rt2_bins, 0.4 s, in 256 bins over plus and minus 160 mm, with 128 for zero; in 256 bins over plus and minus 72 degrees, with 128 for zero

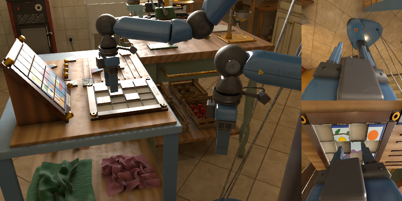R 592 -61 950, 0 0 -100, 58 -82 0, 56. L 190 224 949, 0 0 -100, 0 -100 0, 56. Base. Camera 235 873 1399, 19 -87 -46, -98 -21 -1

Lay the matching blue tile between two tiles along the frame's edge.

0 128 128 128 128 128 128 102 128 128 128 128 128 128 102 129 58 148
